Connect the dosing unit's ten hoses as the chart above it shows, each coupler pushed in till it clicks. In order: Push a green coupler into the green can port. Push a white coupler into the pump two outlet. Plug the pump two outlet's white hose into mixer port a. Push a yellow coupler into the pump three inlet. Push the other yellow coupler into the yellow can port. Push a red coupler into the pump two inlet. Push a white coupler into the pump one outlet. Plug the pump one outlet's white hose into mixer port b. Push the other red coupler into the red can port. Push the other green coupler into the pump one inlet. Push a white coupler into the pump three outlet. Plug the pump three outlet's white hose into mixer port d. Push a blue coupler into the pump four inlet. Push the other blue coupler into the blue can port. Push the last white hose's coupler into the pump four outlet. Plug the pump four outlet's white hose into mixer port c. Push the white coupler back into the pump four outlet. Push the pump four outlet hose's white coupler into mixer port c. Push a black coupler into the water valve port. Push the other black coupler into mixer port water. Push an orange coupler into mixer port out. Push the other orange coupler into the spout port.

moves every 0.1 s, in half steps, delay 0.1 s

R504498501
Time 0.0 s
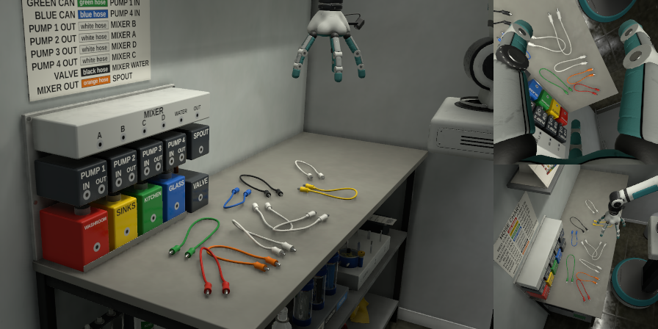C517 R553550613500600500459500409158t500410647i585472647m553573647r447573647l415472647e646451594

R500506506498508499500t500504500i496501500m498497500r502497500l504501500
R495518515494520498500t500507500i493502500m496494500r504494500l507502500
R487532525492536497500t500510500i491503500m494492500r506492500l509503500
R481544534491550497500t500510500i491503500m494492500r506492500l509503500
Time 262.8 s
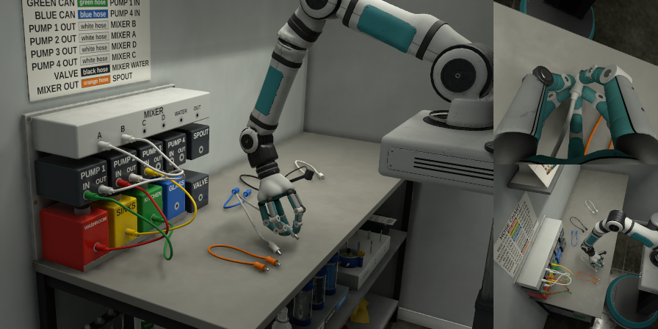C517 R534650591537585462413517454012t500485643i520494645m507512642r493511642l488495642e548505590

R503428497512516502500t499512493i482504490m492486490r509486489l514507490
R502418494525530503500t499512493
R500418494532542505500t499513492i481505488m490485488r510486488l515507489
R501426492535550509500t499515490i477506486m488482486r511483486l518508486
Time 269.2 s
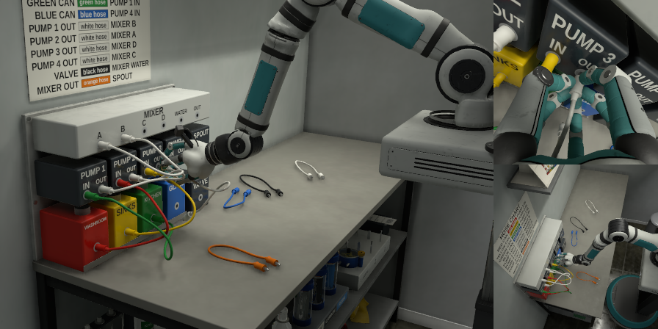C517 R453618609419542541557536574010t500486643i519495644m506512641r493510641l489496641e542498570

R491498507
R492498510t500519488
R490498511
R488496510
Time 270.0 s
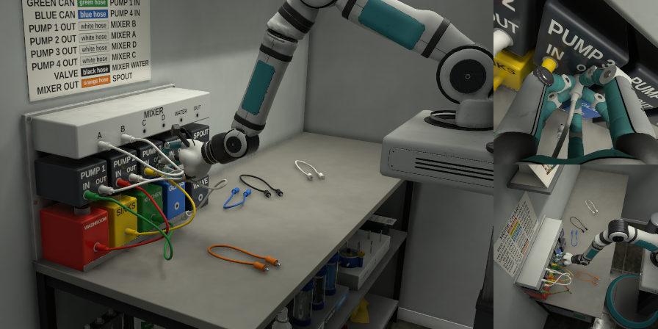C517 R451617610420542542557535574010t500487642i519495644m505512641r493509641l489496641e542499570

hold
R498496506i471508478
R506498500500500500500t500513492i476506484m491482487r511485487l517506488
R509498499t500500499i490502495m500496498r501498498l501501499
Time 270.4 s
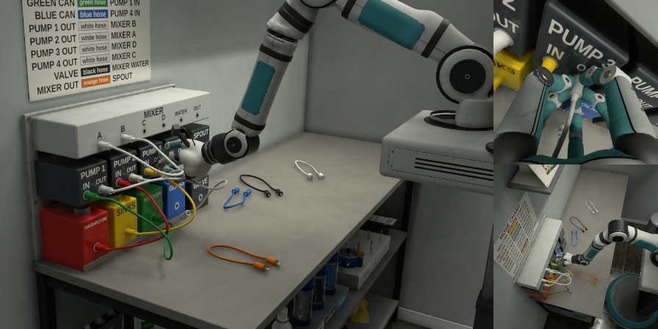C517 R451617610419542542557535574010t500486643i519495644m506512641r493509641l489496641e542499570

R509498499t500488503i504497501m509508504r492511504l487496504
R507498498t500486504i508497502m511511505r490514505l484495505
Rt500487503i509497502m511512505r490514505l484495505
Rt500495502m505506503r495506503l488496504
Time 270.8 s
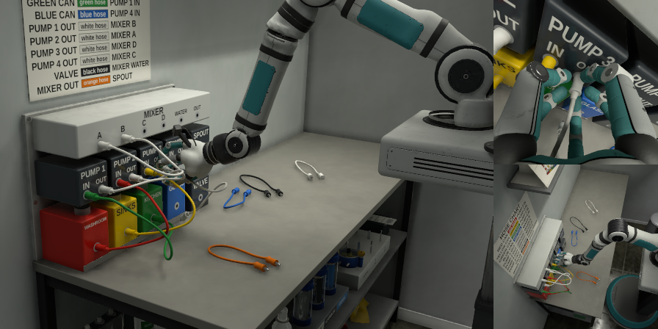C517 R452618610420542542557535574033t500474646i523493645m514519645r486519645l477493645e542498570

Ri505498502m501502501r499502501l492498503
Rt500501500r501499500
Ri504498502
R504494501t500499500i506497502m500501500r499501500l499499500
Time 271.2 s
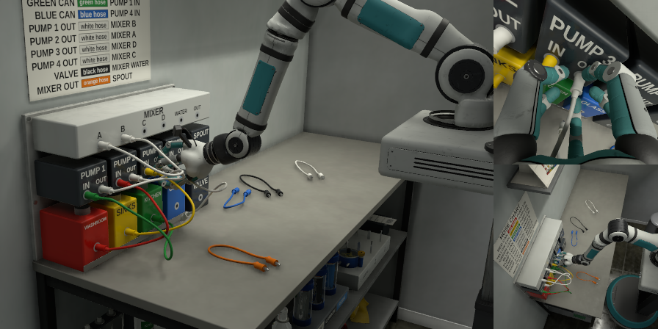C517 R452618610420542542557535574041t500472647i525492646m517523647r483523647l468490648e542498570

R515480495t500495500i511495502m503503500r497504500l496498499
R529462489t500492500i514494501m504506500r495506500l493497498
R548444486499504496500i508497500
R564434487495510490500i501500500r498503500
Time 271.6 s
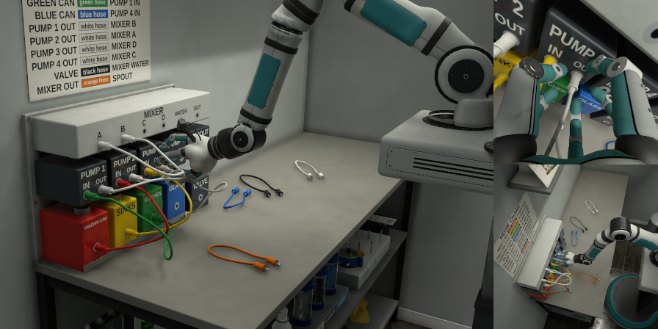C517 R456612608420543542557535574052t500466647i536487647m520527647r480527647l464489647e544494569

R573452503483522477500i497502500l499499500
R575478523472534466500l503501500
R561496526466536471500i498501499l504502500
R545504523463534478500
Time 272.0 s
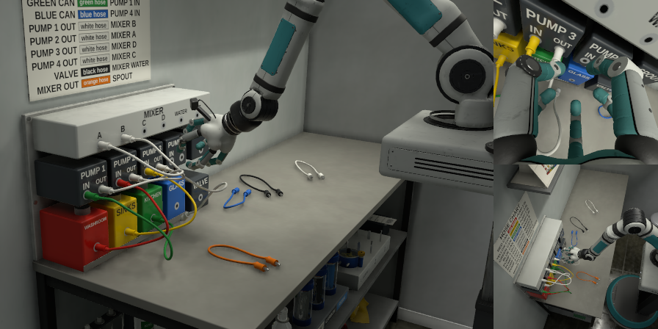C517 R472604610438562548576533556056t500464647i535489647m521529647r479529647l463488647e556477565

R540512523457530482500l502501500
R542520524451522488500
R545530527446516491500
R545544529439510493500
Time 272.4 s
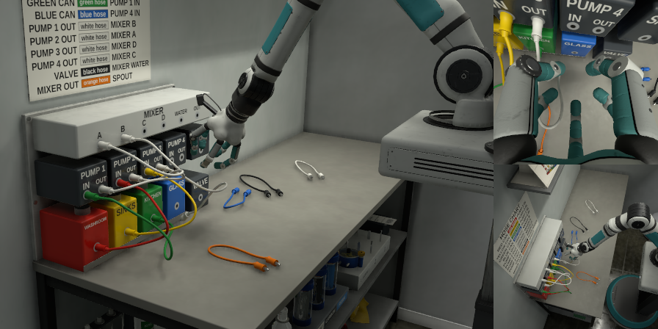C517 R481609614454582533588538528056t500464647i534489646m521529647r479529647l465489647e562473568

R544552527437510498500
R537548522442518507500
R529540515446526514500
R526536511449532522500
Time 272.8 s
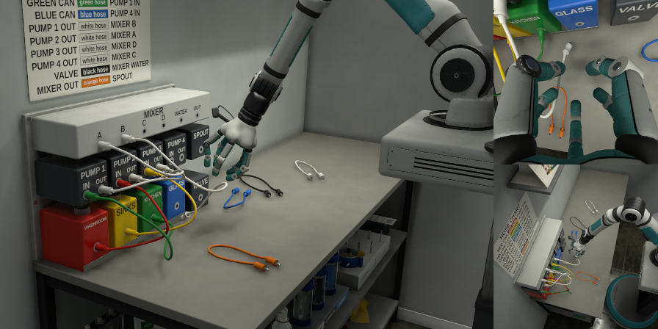C517 R488619619454589499589546498056t500464647i534489646m521529647r479529647l466489647e564479582

R525536513452536527500
R527542514454536532500
R527548514455534535500
R521552512461534537500
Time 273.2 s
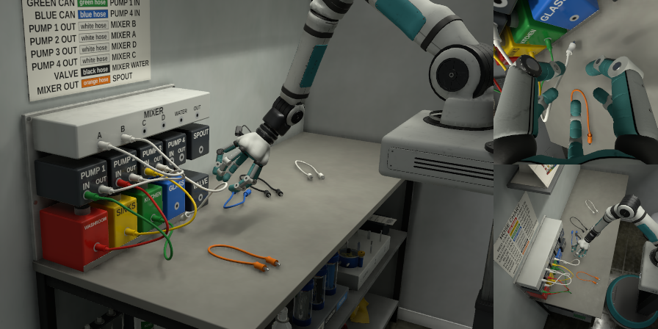C517 R493628621434573484571556458056t500464647i534489646m521529647r479529647l466489647e565489596

R510556508467536537500
R485558499478532532500
R459556489487524525500
R439546480495514515500
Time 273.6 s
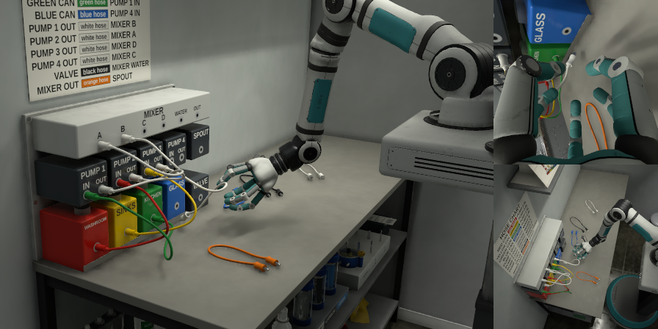C517 R492640622414550489543558431056t500464647i534489646m521529647r479529647l466489647e564508608

R434534478
R444522479
R461516486
R481506493
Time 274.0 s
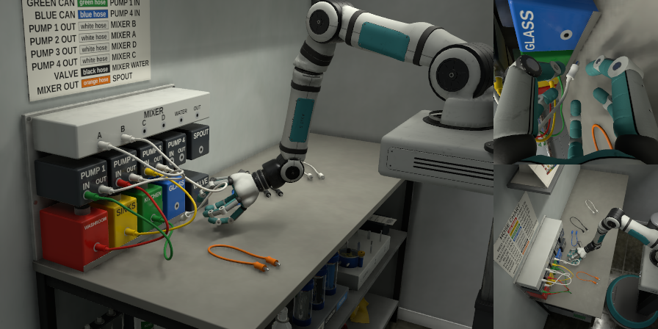C517 R478647619412546492537559429056t500464647i534489646m521529647r479529647l466489647e554519605

R497500497
hold
hold
hold
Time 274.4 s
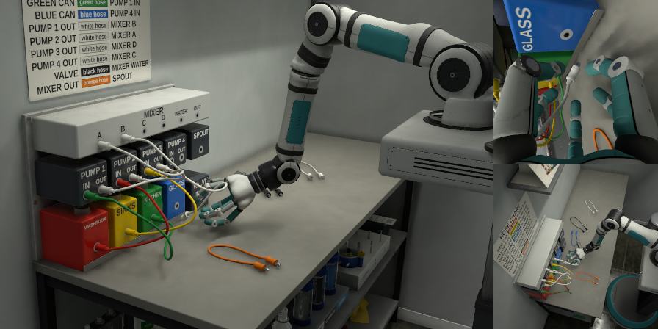C517 R477648618412546492537559429056t500464647i534489646m521529647r479529647l466489647e553521604

hold
R501498498
hold
hold
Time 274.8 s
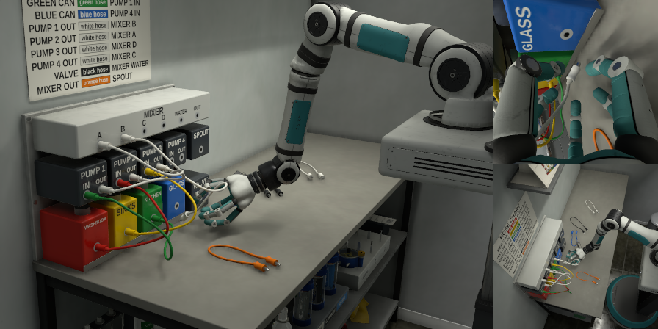C517 R477648618412546492537559429056t500464647i534489646m521529647r479529647l466489647e553521604

R500500500
R488506504500496500500
R475512506499492502500
R470512500499494502500
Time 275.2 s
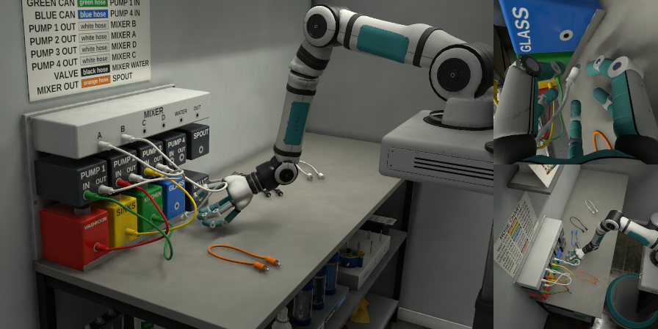C517 R474649619412546490539559429056t500464647i534489646m521529647r479529647l466489647e552522604

R471510492500496500500t500502500i499500500m499497500r501498500l502500500
R474506484t500506500i496501500m497495500r503496500l505501500
R479504482r503496500
R487500489i496502500l504502500
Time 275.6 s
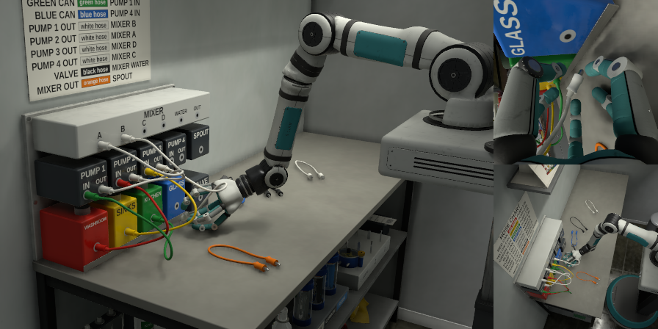C517 R468651616412546488541559430049t500468647i532489646m519526647r481527647l468490647e550526602

R497498497t500503499i496502499m496495498r503496498l504502499
Rt500501500i498501500m499499500r501499500l501501500
Rt500502500m499499500r501499500l501500500
Rt500504500i497501500m498497500r502497500l504501500
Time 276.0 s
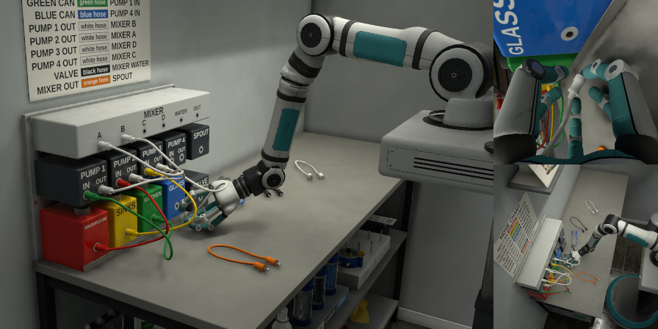C517 R467651616412546488541559430042t500471646i528491646m517523646r483524646l472491646e549527601

Rt500505500i496501500m497496500r503496500
Rt500505500i496501500m497496500l504501500
Rt500505500i496501500m497496500r502497500l504501500
Rt500505500i496501500m497496500r503496500l504501500
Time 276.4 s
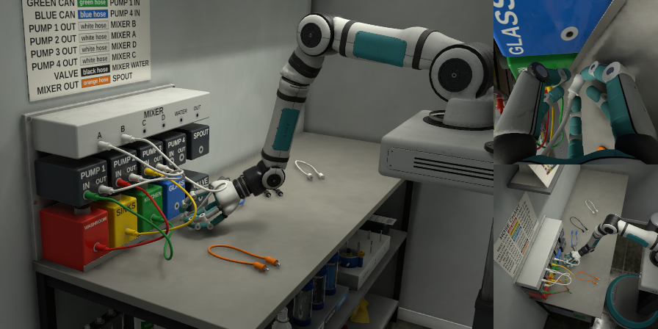C517 R467651616412546488541559430032t500476647i525492646m514519647r485520646l476492646e549527601

Rt500505500i496501500m497496500l504501500
Rt500505500i496501500m497496500r503496500l504501500
Rt500505500i496501500m497496500r503496500l504501500
Rt500505500i496502500m497496500r503496500l505502500
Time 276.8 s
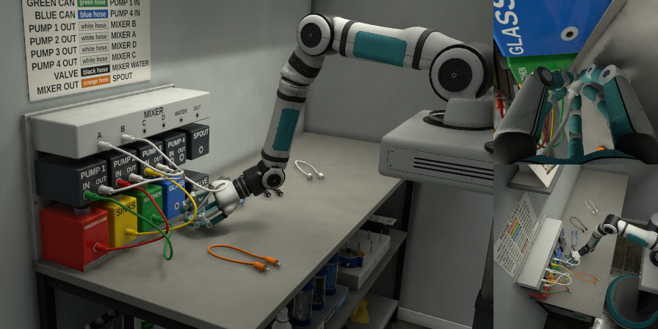C517 R467651616412546488541559430021t500483647i520493646m511515647r488516647l480493647e549527601

Rt500505500i496502500m497495500r503496500l505502500
Rt500500499i495502500m497495500r500500499l502501500
Rt500499499i495501500m499499499l500500499
Rt500505498i497501498m496495497r503495498l505502498
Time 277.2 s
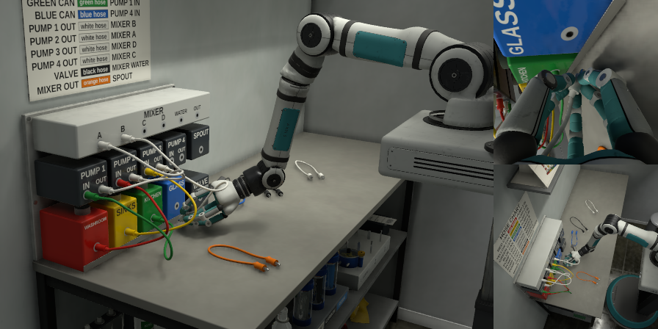C517 R467651616412546488541559430016t500485647i516495647m509512648r490515647l482494647e549527601

Rt500509496i492503494m493491493r507490495l511504494
Rt500512494i487504491m490486490r510486492l517505491
Rt500512494m490486490r510486491l516505491
hold
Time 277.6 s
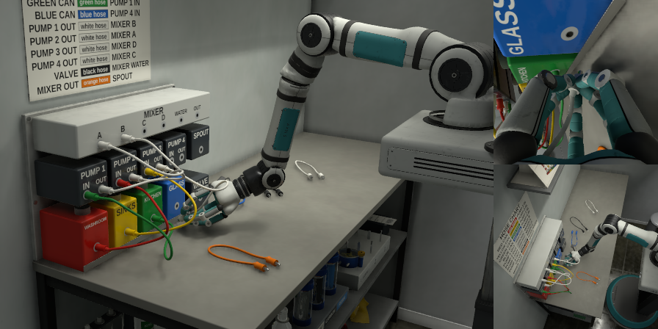C517 R467651616412546488541559430012t500486646i513496644m508511647r492513646l485494646e549527601

hold
R512478509505494491500t500518489i481506487m485479483r513479484l524508484
R523456519512488479500t500526482i471509477m479471471r519471473l533511473
R534432529522482470500t500527481i471510476m478471470r520471472l534512472
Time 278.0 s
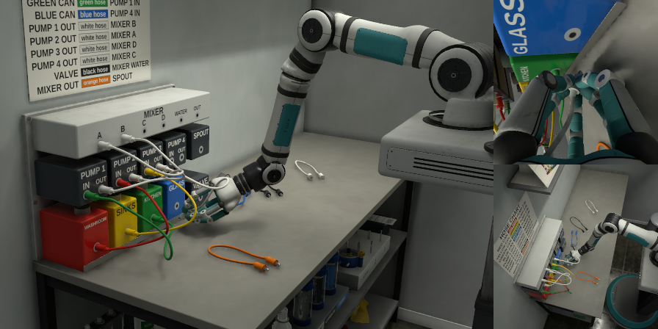C517 R468649617415550487546559433011t500487647i512496644m508510647r493513646l485495646e549524601

R543420535531476462500
R543416539540472459500r519471472
R540418536546470461500t500526481i471509476
R534428529549468465500
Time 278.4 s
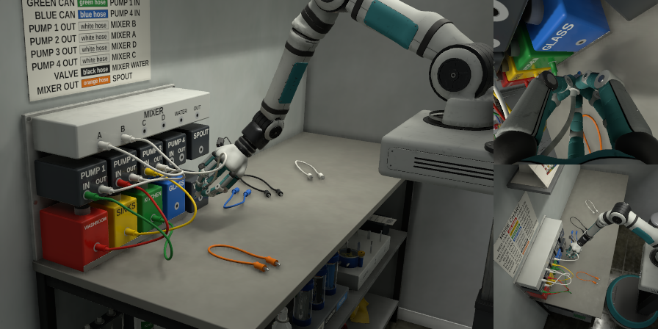C517 R477633624434575489572557459010t500487646i512496644m508510646r493513646l486495646e556501598

R528436523550468469500
R520434514554472475500
R518428504556476480500
R502416482562484488500
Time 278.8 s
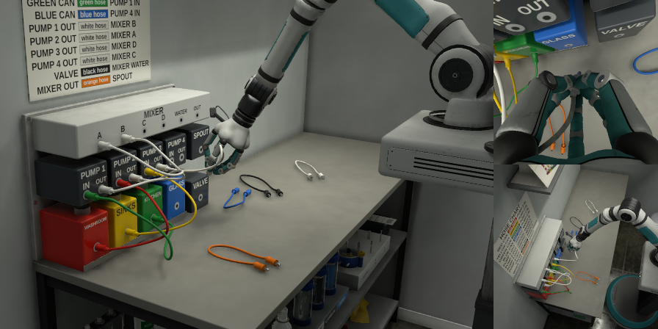C517 R483619629453588509588548498010t500487646i512496644m508510646r493513646l486495646e562484587

R485404460565492498500
R475416446563486504500
R468436442556474505500
R466448447549466507500
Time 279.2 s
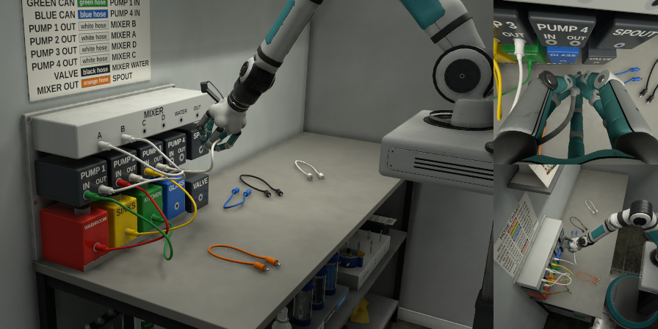C517 R479600621451576542587540529010t500487646i512496644m508510646r493513646l486495646e565472570

R472456456542460509500
R471464462538458512500
R465468468534460517500
R459476479527464518500
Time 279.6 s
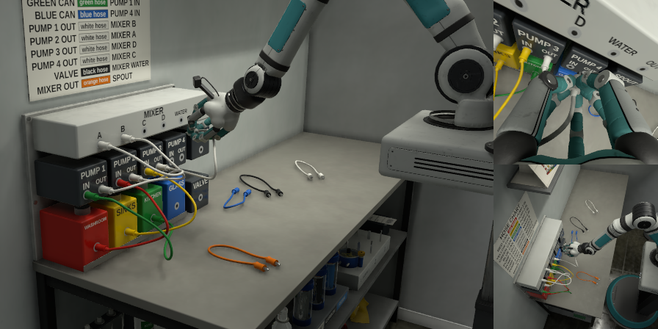C517 R470591612432557547570531564010t500487646i512496644m508510646r493513646l486495646e566469563

R460492498519474518500
R470504512512484515500
R488504510
R501498504501498503500
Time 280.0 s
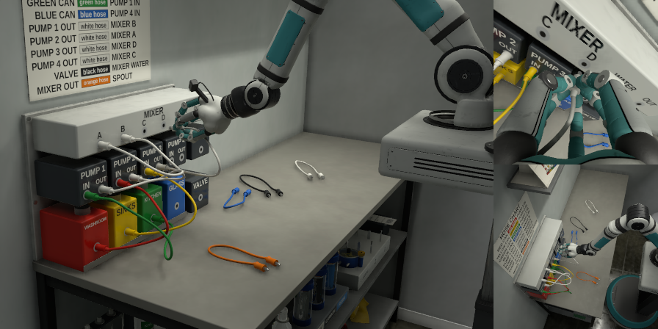C517 R462589612419543540555529579010t500487646i512496644m508510646r493513646l486495646e561474566

hold
hold
hold
hold
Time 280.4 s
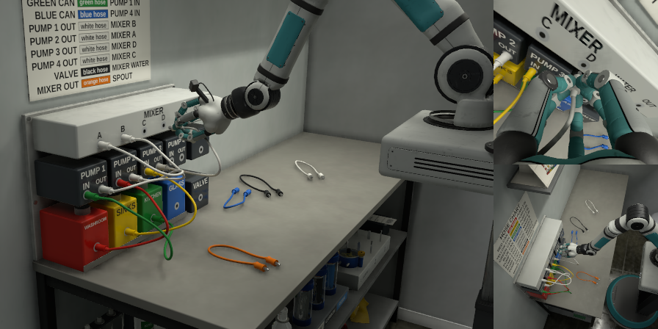C517 R462589612419542540554529579010t500487646i512496644m508510646r493513646l486495646e560474567

hold
R506498502
hold
hold
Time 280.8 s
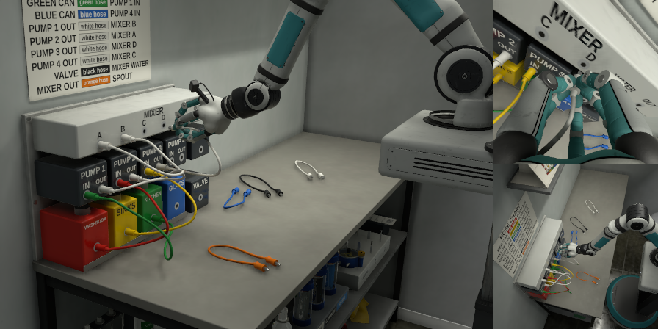C517 R462589612419543540554529579010t500487646i512496644m508510646r493513646l486495646e561474567

hold
hold
R502498501
hold
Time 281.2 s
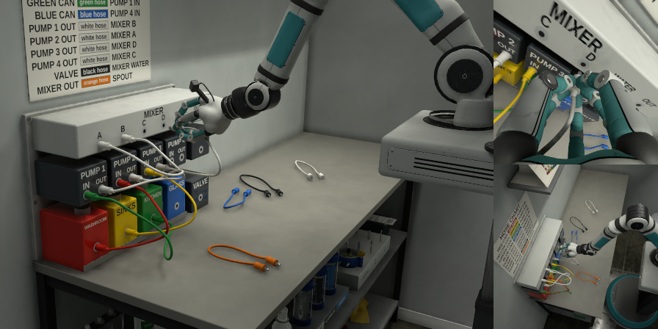C517 R462589612419543540554529579010t500487646i512496644m508510646r493513646l486495646e561474567

hold
hold
R501498503
R499498504501502503500
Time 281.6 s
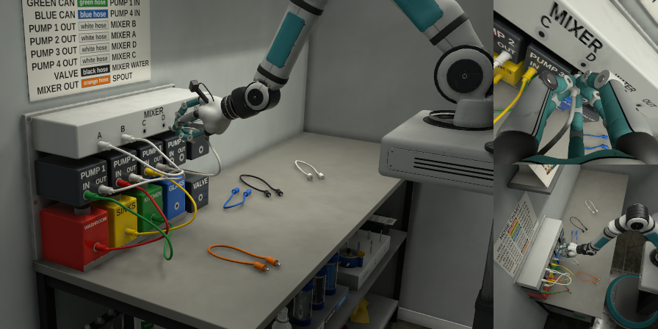C517 R462589612419543540554529579010t500487646i512496644m508510646r493513646l486495646e560474567

R496498505
R494498504501502503500
R494498504503502503500
R494498504503502503500
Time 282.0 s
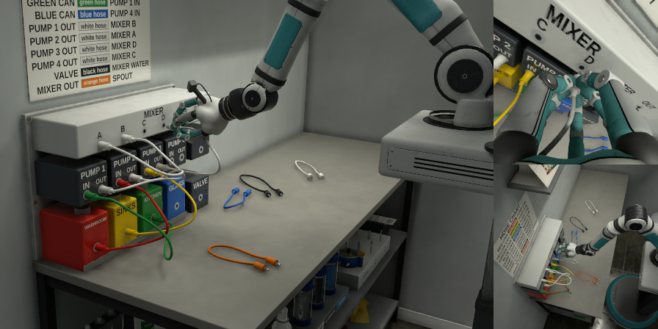C517 R460589613419540542555529579010t500487646i512496644m508510646r493513646l486495646e559475567

R494496504
R493496506
R495498507
R496498505
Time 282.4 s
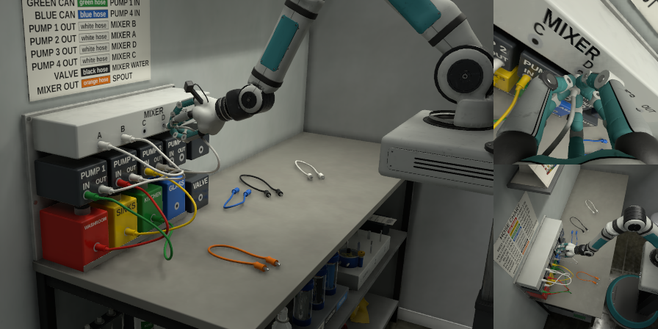C517 R458589614419539543555528578010t500487646i512496644m508510646r493513646l486495646e558477567

R494498504
R493500508
R493500508
R491500507
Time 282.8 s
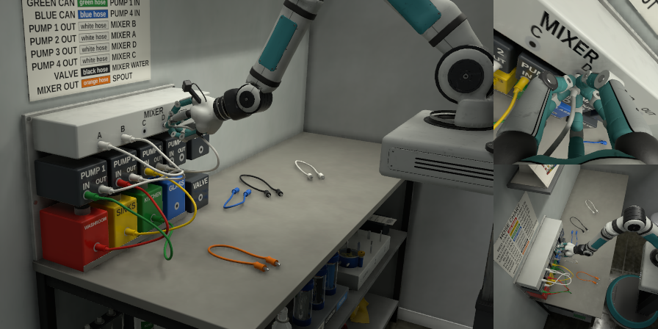C517 R457589614419539543555528579010t500488646i512496644m508510646r493513646l486495646e557477568

R491500507
R488498509
R486498510
R485498512
